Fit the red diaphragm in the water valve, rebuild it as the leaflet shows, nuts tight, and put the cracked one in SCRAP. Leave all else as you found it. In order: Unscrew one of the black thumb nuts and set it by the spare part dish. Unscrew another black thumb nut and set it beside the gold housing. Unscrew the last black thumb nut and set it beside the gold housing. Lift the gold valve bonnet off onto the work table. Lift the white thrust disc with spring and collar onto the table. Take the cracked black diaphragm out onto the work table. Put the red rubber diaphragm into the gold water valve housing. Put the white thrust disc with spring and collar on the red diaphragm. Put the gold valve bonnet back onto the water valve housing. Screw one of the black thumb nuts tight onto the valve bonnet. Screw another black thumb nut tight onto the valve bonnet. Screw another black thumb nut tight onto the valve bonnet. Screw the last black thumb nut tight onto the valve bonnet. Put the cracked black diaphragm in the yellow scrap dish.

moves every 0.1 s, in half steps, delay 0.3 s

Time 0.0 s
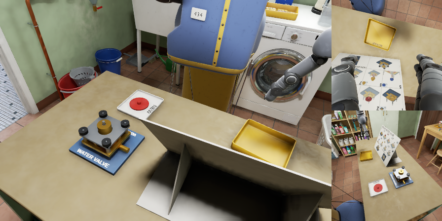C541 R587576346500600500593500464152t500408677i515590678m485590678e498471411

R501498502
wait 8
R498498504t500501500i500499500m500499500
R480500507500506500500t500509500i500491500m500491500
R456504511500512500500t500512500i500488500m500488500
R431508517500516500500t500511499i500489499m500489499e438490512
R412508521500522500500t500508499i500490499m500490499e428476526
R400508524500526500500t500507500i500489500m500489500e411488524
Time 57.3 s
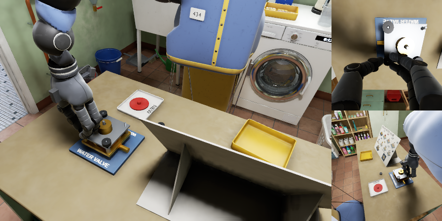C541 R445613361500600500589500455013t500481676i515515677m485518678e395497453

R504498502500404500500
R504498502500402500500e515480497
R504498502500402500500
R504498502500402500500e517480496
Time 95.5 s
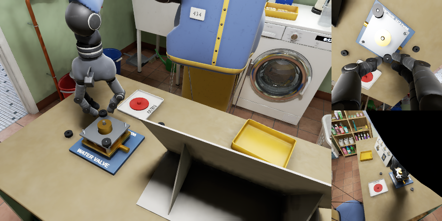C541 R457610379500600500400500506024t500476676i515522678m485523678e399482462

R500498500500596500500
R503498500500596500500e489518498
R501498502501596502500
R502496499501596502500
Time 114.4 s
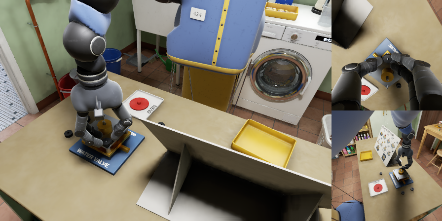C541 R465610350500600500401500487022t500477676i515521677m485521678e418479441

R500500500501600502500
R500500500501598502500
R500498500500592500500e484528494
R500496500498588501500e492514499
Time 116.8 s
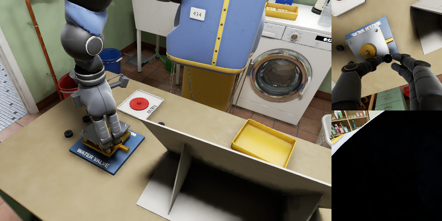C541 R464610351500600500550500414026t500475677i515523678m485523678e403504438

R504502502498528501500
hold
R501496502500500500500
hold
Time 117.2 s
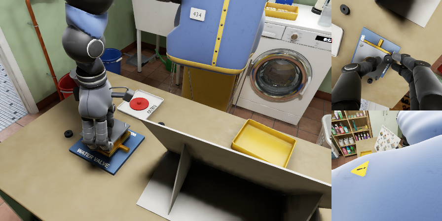C541 R464611351500600500488500401026t500475677i515523678m485523678e402508437

Rt500502500i500498500m500499500
R504502502t500506500i500495500m500491500
R504506502m500490500e506492498
Rt500506500i500495500m500495500e509484499
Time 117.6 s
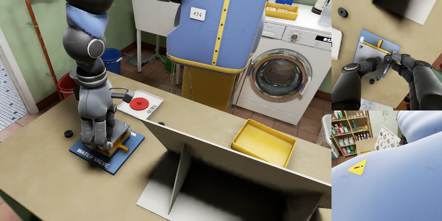C541 R464611351500600500486500401026t500475677i515523678m485523678e402508437

R503500500t500501500i500499500m500499500e507486500
Rt500505497i500496498m500497498e502498499
R504500502t500509496i500493497m500493497e496514498
R502500503500470500500t500512495i500491497m500491497
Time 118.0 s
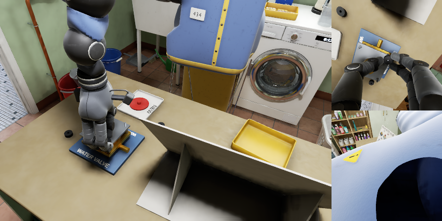C541 R464612351500600500486500401016t500480677i515519678m485518678e403505437

R501500502500432500500m500491497
R501498502500408500500t500510496
R501498502500402500500i500491497e507484500
R503500500500402500500
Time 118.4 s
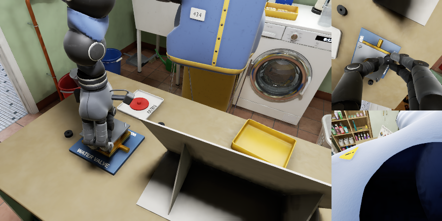C541 R464613351500600500494500400014t500482676i515519678m485517677e403505438

R503498500500402500500e510480500
R503498500500402500500
R503500500500400500500e513480501
R503500500500400500500
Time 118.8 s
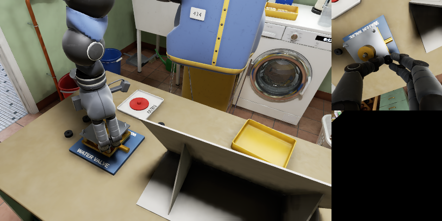C541 R464613350500600500560500420013t500482676i515519678m485517677e404502438

R504498502500402500500
R504500502500402500500e513480498
R504500502500402500500
R506498501500402500500
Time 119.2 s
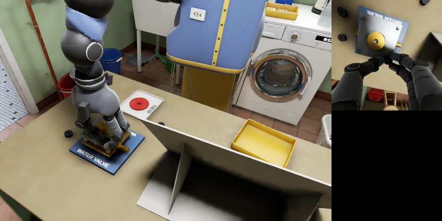C541 R463613350500600500598500481013t500482676i515519678m485517677e407497439

R504500502500400500500e518478497
R504500502500400500500
R504500502500400500500
R504500502500402500500e522476499
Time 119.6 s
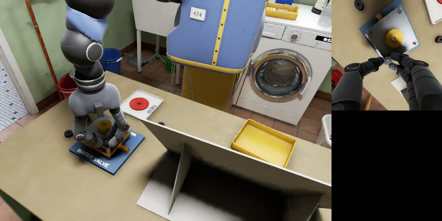C541 R464613349500600500586500550013t500481676i515518678m485516677e409492439

R505500504500398500500
R505500504500398500500
R503500505500398500500e522474499
R503500505500396500500
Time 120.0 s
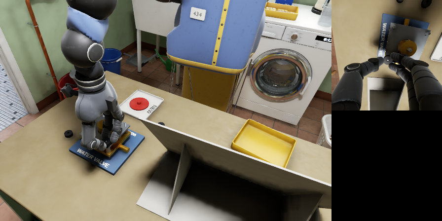C541 R464613349501600500530500595013t500481676i515518677m485516677e414485439

R503500505500398500500e526472499
R503500505500398500500
R503498505500398500500m500494498
R502500503499398498500e530474501
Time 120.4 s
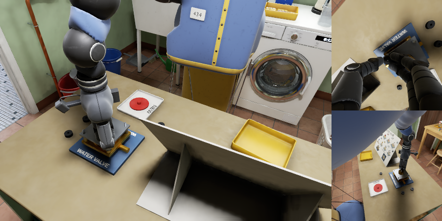C541 R465613349500600501456500590013t500481676i515518677m485516677e420479439

R501500504499396498500
R501498504500396500500
R501500504500398500500
R501500504500398500500
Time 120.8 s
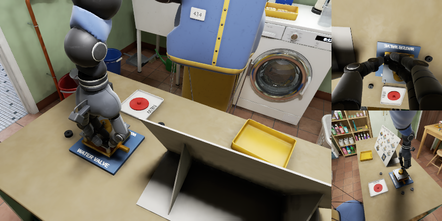C541 R465613350500600500406500535013t500481676i515518677m485516677e426472440

R501498504500416500500e532478497
R502498503500458500500
hold
hold
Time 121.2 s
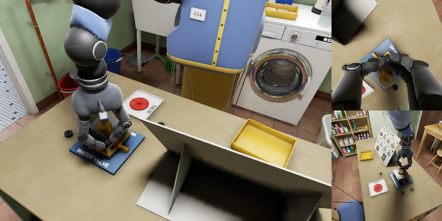C541 R465613350500600500409500459013t500481676i515518677m485516677e433466440

R503498500500500500500t500508497i500493498m500495498e491510494
R503494500t500503499i500497499m500498499e485514496
R503490500t500499500i500501500m500501500e482516498
R504488502498508501500t500498500i500502500m500502500e470524499
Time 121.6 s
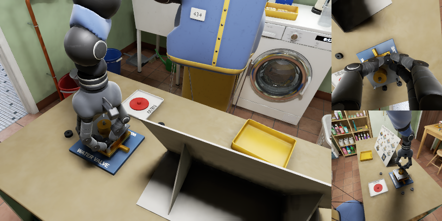C541 R465613351500600500418500443013t500482676i515518678m485516677e435464440

R506486501498542501500t500497500i500503500m500503500e437554498
R503488500500580500500t500497500i500504500m500503500e434564493
R500494500502598499500t500497500i500502500m500505500
R503494498501602502500t500498500i500502500
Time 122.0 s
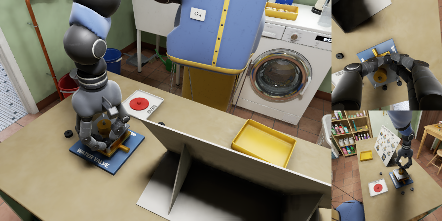C541 R465611350500600500417500445016t500480676i515520678m485517678e431466441

R506496498501602502500t500498500
R506496498501602502500
R502498499500602500500e480534492
R499498498500602500500
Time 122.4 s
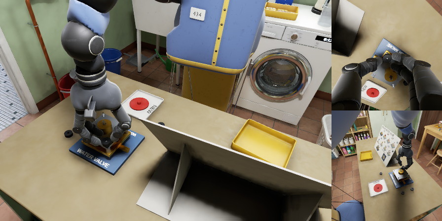C541 R465610350500600500400500508023t500477676i515523678m485522678e420477441

R500498500501600502500
R500498500501600502500e481532491
R502498499501598502500
R501498502498596501500
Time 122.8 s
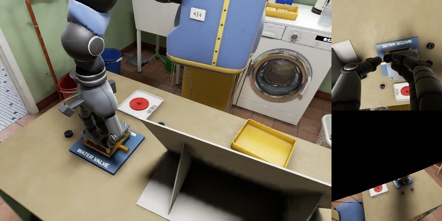C541 R465610350501600500434500575025t500475676i515523678m485523678e415484440

R501498502498596501500e483528497
R500498503500596500500
R501498502501596502500
R501498502501598502500e488528494
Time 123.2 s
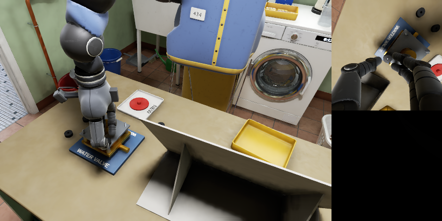C541 R464610349500600500502500600025t500475676i515523678m485523678e410490439

R501498502500596500500
R501496502500596500500
R501498504500598500500e488524496
R502498503500596500500
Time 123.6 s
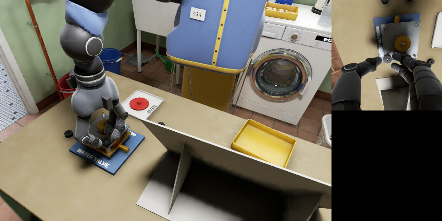C541 R464610350500600500568500573025t500475676i515523678m485523678e407495439

R503496505501598502500
R503498505501598502500e491526494
R502498503500596500500
R502498503500596500500e492522496
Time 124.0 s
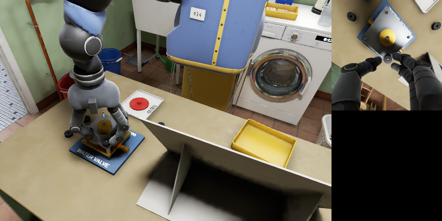C541 R464610350500600499600500509025t500475676i515523678m485523678e404500439

R502498503500596500500
R505498504501594502500e503500498
R504498502500588500500e507486500
R506498501500588500500
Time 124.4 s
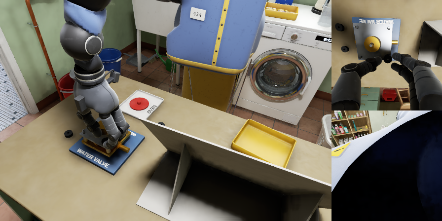C541 R464610350500600500581500441025t500475676i515523678m485523678e402505438

R505504504500594500500e494520495
R504508502500584500500
R503502500500546500500
R503498500500514500500
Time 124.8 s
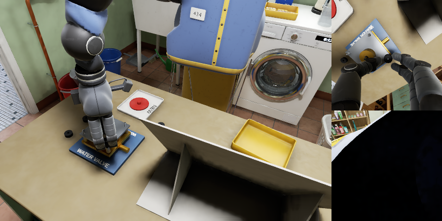C541 R464610351500600500525500403025t500475676i515523678m485523678e403504438

hold
R504498502
Rt500505500i500495500m500495500
R503504500t500501500i500499500m500501500e504494499
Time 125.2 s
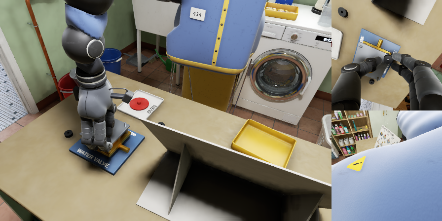C541 R464611351500600500485500401025t500475676i515523678m485523678e402507437

R503506500t500503499i500497499m500498499e507486500
R503502500t500504500i500500501m500496500e507486500
Rt500504501i500501501m500497501e506488501
R502500503t500503501m500497501e499506498
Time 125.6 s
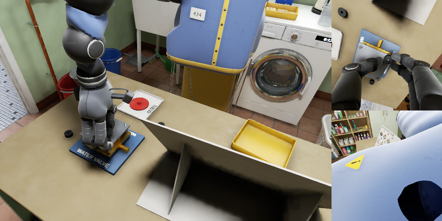C541 R464612351500600500486500401020t500478676i515521678m485521678e402506437

R502500503498488501500t500501499i500497499m500500499e495516496
R501500502500452500500t500505497i500494498m500496498
R500498500500418500500t500509496i500491497m500492497
R500498500500404500500t500510496i500491497e508484501
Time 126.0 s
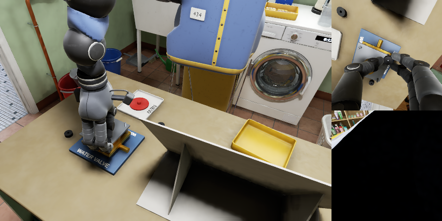C541 R464613351500600500486500401018t500481677i515522679m485520678e404504438

R503496500500402500500m500493498
R503496500500402500500e510478503
R503498500500404500500
R503496500500404500500
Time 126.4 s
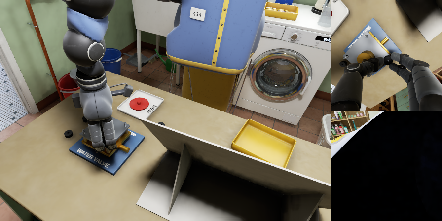C541 R464613351500600500536500407014t500482676i515520678m485517677e404502438

R503496500500404500500e511480502
R504498499500402500500
R506496501500402500500e514478500
R506496501500404500500
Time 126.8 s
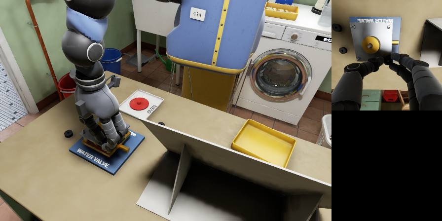C541 R463613350500600500589500455014t500482676i515519678m485518677e406498439

R504498502500404500500e514478500
R504498502500402500500
R504496502500402500500e517478500
R504498502500404500500
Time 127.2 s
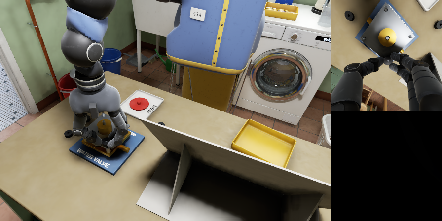C541 R463613349500600500597500526014t500481676i515519678m485517677e409492439

R505498504500402500500e519476499
R505498504500400500500
R505496504500398500500e523474498
R503498505500398500500
